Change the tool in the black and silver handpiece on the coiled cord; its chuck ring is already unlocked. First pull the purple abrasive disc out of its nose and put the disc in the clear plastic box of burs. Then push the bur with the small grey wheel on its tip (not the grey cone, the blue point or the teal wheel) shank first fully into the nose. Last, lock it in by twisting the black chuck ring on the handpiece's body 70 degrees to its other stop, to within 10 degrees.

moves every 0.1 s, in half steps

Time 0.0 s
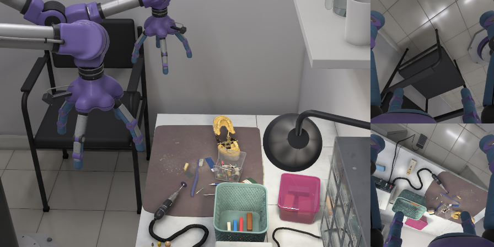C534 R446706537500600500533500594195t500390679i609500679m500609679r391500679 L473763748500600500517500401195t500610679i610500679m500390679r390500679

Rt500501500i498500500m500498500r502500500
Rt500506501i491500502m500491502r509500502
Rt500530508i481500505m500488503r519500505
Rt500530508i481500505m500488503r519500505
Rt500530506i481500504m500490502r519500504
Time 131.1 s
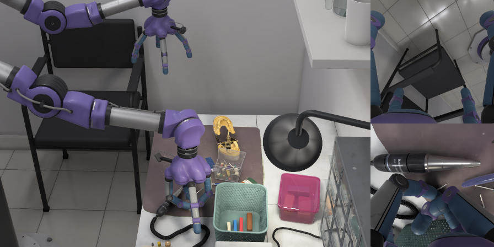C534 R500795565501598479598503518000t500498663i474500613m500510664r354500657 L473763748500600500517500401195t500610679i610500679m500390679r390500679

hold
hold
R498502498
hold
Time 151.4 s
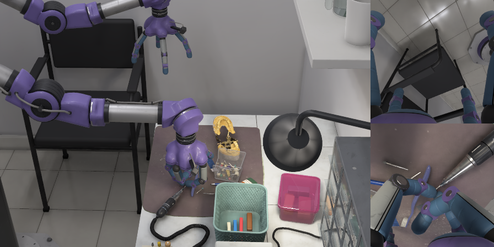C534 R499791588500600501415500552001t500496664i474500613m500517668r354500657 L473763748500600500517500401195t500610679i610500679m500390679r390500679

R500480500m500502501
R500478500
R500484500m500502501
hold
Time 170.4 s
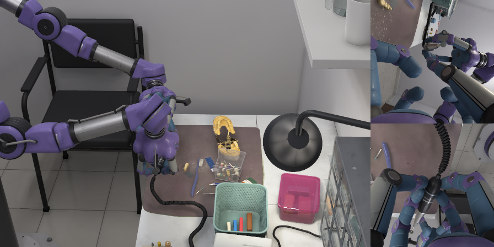C534 R478772589500595530426479564023t500478675i524508676m500520675r483485672 L479763623515522404587450502014t500500679i534500632m500466632r466500632

R507492509498494498500
R503494510i463488474r530519479
R503494512
R501494512i463487474m504467476r530520478
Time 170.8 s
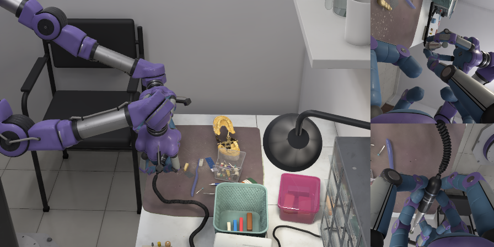C534 R479772590499596529424481562023t500478675i524507677m501520675r483485672 L479763623515522404587450502014t500500679i534500632m500466632r466500632

hold
R501496508
Rt499523485i463486474m502468476r530521478
hold
Rt499523485i463485474m502468476r530522478
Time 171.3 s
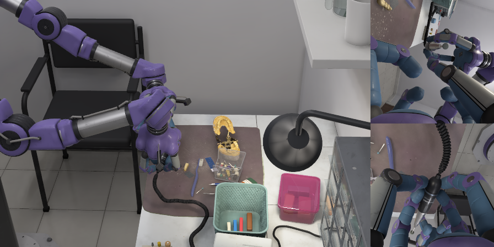C534 R479771590499596529424481562022t500478675i524507677m503519674r483485672 L479763623515522404587450502014t500500679i534500632m500466632r466500632

hold
R498498498
R495502491t499523485i463484474m503468477r530523478
R492506479
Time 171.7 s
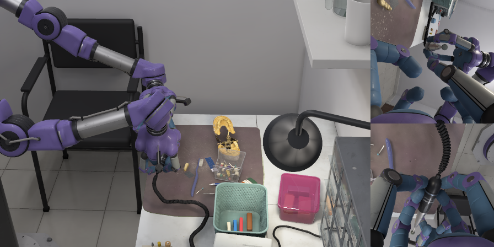C534 R479772589499596529424481562022t500478675i525507677m503519674r483486672 L479763623515522404587450502014t500500679i534500632m500466632r466500632

R488510467t499523485i463483473r530524477
R488512463500496498500
R490512465500494498500
R497510474502488496500t499523485i462482473m499469477 L502500502502500500500
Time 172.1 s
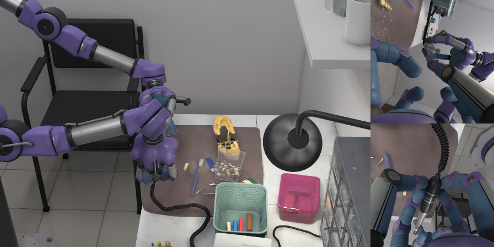C534 R476774582499596529423481561021t500478675i525506677m505519674r483487672 L479763623515522404587450502014t500500679i534500632m500466632r466500632

R504508483499484494500 L504500502504502498500
R509508491499480494500 L504500502507502495500
R511508495499476494500t499523485i462481472r530524477 L506502503509502493500
R511508495499476492500 L506502501509502495500
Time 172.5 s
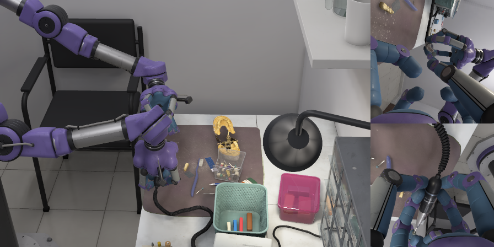C534 R478777578499596529415484550021t500478675i525507677m505519674r483487672 L480764623515526405585448499014t500500679i534500632m500466632r466500632

R512506497499478492500 L506500501507502495500
R510504499499482494500t499522485i462479472r530525477 L502500502506502497500
R508502499499484494500t499522485
Rt499522485r530526477
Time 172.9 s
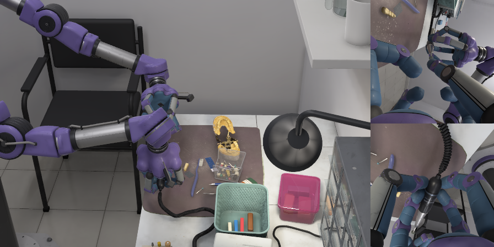C534 R479778578499596528409487539021t500478675i525507677m504519674r483486672 L480764624514530406584446495014t500500679i534500632m500466632r466500632

Rt499522486i462478472
Rt499522486r530527477
Rt499522486i462477472
Rt499522486 Lt500507503i493500502m500507502r507500502
Rt499522486r530528477 Lt500514505
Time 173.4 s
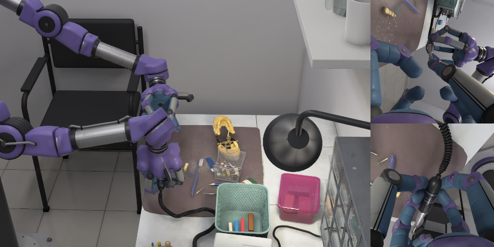C534 R480778577499596528409488539021t500478675i525507677m504519674r483486672 L480764624514530406584446495015t500504681i531500633m500469634r469500633

Rt499522486i462476472 Lt500514505i493500502m500507502r507500502
Rt499522486 Lt500515504i493500502m500507502r507500502
Rt499522485 Lt500515503i493500502m500507502r507500502
Rt499522485i462475471r530529476 Lt500515503i493500502m500507502r507500502
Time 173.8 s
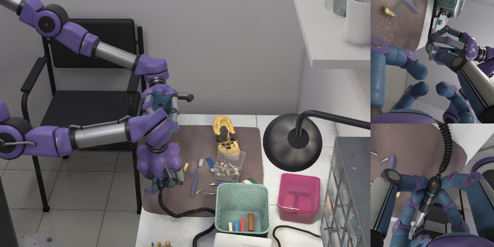C534 R480778577499596528409488539021t500478675i525507677m504519674r483486672 L480764624514530406584446495026t500524686i523500636m500478636r478500636

Rt499522485 Lt500514502i493500501m500507501r507500501
Rt499522485i462474471 Lt500506500i493500501m500507501r507500501
Rt499522485r530530476 Lt500501499i493500501m500507501r507500501
Rt499522486 Lt500496498i493500501m500507501r507500501
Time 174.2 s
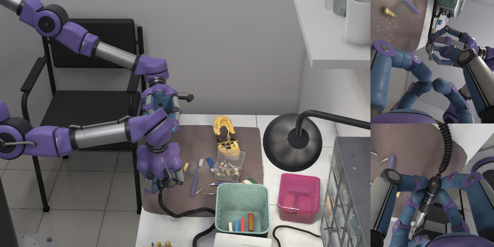C534 R480778577499596528409488539021t500478675i525507677m504519674r483486672 L480764624514530406584446495027t500532686i515500638m500485639r486500638

Rt499522486i462473471 Lt500495497i493500501m500508501r508500501
Rt498522486m499469477r531531476 Lt500495497i492500500m500508500r508500500
Rt498522486 Lt500495497i492499500m500508500r508499500
Rt498522486 Lt500494496i492498500m500508500r508498500
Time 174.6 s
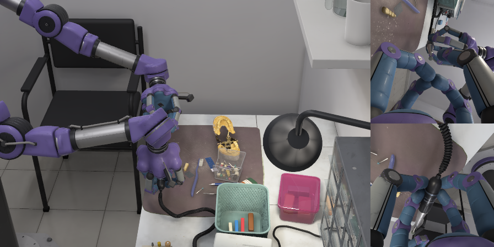C534 R480778577499596528409488539021t500478675i525507677m504519674r483486672 L480764624514530406584446495017t500525683i510502643m500488645r491502642

Rt498522486r531532476 Lt500494496i492498500m500508500r508498500
Rt498522486 Lt500494496i511498510m500489510r489498510
Rt498522485 Lt500496497i511498510m500488510r489498510
Rt498522485r531533475 Li512498510m500488510r488498510
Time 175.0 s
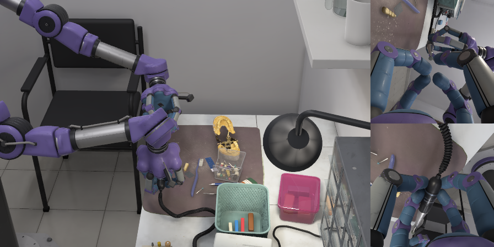C534 R480778577499596528409488539021t500478675i525507677m504519674r483486672 L480764624514530406584446495019t500518678i518500654m500480656r483500653

Rt498522486 Li513499509m500487509r487499509
Rt498522486 Li514500508m500486508r487500509
Rt498522485 Lt500502501i514500508m500485507r486500508
Rt498522485 Lt500503502i512500507m500489506r486500507
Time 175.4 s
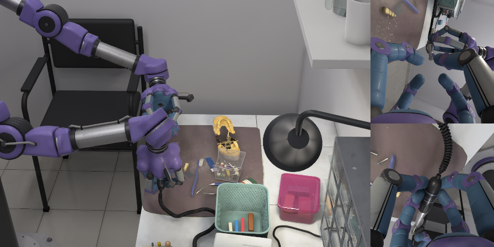C534 R480778577499596528409488539021t500478675i525507677m504519674r483486672 L480764624514530406584446495035t500518678i533500664m500464666r468500663

Rt498522485 Li509500506m500492505r489500506
Rt498522485 Li507500505m500494504r492500505
Rt498522485 Li506500504m500495504r495500504
Rt498522485 Li506500504m500495504r495500504
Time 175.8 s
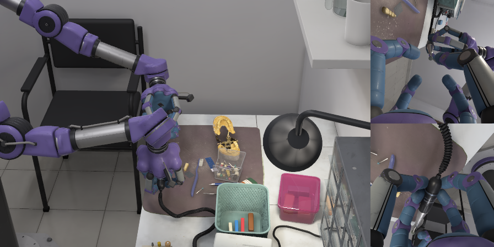C534 R480778577499596528409488539021t500478675i525507677m504519674r483486672 L480764624514530406584446495045t500520679i542500670m500456671r458500670

Rt498522485 Lt500493500i492500502m500508502r508500502
Rt498522485 Lt500490500i492500502m500508502r508500502
Rt498522485 Li492500502m500508502r508500502
Rt498522485 Li492500501m500508502r508500501
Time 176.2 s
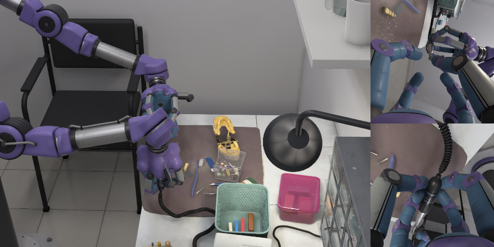C534 R480778577499596528409488539021t500478675i525507677m504519674r483486672 L480764624514530406584446495029t500511679i536500673m500463675r465500673

Rt498522485 Li492500501m500508501r508500501
Rt498522485 Li492500501m500508501r508500501
Rt498522485 Li492500501m500508501r508500501
Rt498522485 Li492500501m500508501r508500501
